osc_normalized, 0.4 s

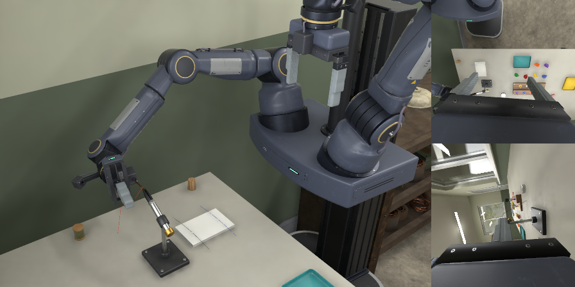R 666 63 919, 9 100 -1, -7 0 -100, 0. L 351 276 1210, 0 0 -100, 0 100 0, 110. Camera 926 882 1567, -44 -74 -51, -86 51 0

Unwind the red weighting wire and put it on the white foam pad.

[-0.109, -0.009, -0.069, 0.001, 0.006, 0.000, 0.99, 0.000, 0.000, 0.000, 0.000, 0.000, 0.000, -1.00]
